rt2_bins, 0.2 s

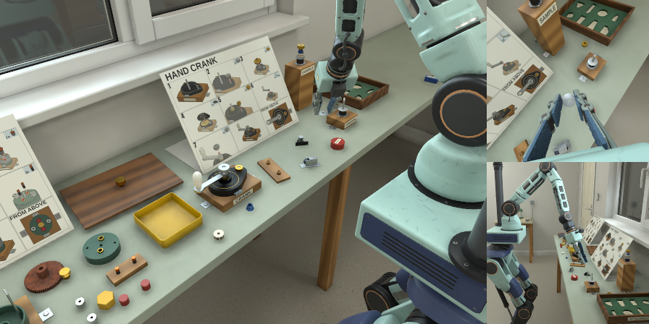R 511 -240 861, 41 -28 -87, -56 -83 1, 29. Camera -155 601 1418, 64 -50 -58, -64 -77 -3

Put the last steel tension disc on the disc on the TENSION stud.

0 127 92 136 129 128 105 215
